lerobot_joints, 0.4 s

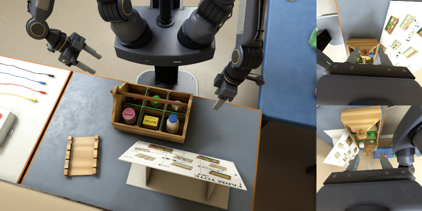R joints 14 0 -20 119 26 71 54, 317 -255 1106, 13 69 -71, -98 18 0, 60. L joints -31 18 -38 111 6 47 69, 431 205 1062, 14 -22 -96, 97 -17 18, 60. Torso joints 590. Base. Camera 860 35 1892, -43 -5 -90, -5 100 -3
{"right_j1.pos": 13.6, "right_j2.pos": 0.0, "right_j3.pos": -20.2, "right_j4.pos": 118.7, "right_j5.pos": 25.7, "right_j6.pos": 70.9, "right_j7.pos": 54.4, "right_grip.pos": 54, "left_j1.pos": -31.4, "left_j2.pos": 17.6, "left_j3.pos": -38.0, "left_j4.pos": 110.8, "left_j5.pos": 6.2, "left_j6.pos": 46.7, "left_j7.pos": 69.0, "left_grip.pos": 54, "t1.pos": 589.6, "forward.pos": 0.0, "left.pos": 0.0, "turn_left.pos": 0.0}

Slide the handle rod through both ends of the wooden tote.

{"done": true}
